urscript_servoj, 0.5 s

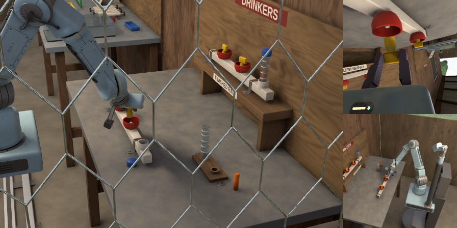R joints 58 35 39 129 43 34 -142, 471 -56 122, 33 61 -72, -88 47 -1, 31. Torso joints 497. Base. Camera 151 -1421 787, 30 84 -44, 94 -33 1
servoj([1.0059, 0.6083, 0.6884, 2.2504, 0.7579, 0.5919, -2.4836])
rq_move(146)
set_torso([0.497])
set_base([0.000, 0.000, 0.0000])

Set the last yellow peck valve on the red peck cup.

servoj([0.9989, 0.6876, 0.7032, 2.2474, 0.8083, 0.5146, -2.5208])
rq_move(169)
set_base([0.000, 0.000, -0.0001])
